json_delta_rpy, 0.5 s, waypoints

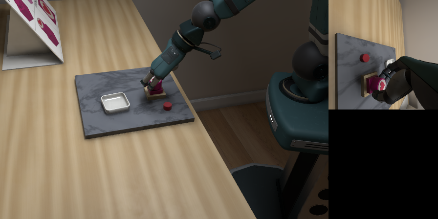R 505 94 65, 30 -41 -86, 59 79 -17, 32, tips 16 23 124, 21 70 125, 4 69 125. Camera 419 901 628, 5 -77 -64, -99 -11 5

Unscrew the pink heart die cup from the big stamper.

{"arm": {"position": {"x": -1.2, "y": -1.2, "z": -2.8}, "rotation": {"roll": -5.4, "pitch": -6.1, "yaw": 8.6}, "grip": 0.18, "thumb": {"thumb_x": -1.0, "thumb_y": 8.6, "thumb_z": -1.8}, "index": {"index_x": -1.1, "index_y": -7.0, "index_z": -0.8}, "middle": {"middle_x": 0.8, "middle_y": -1.9, "middle_z": -1.0}}}
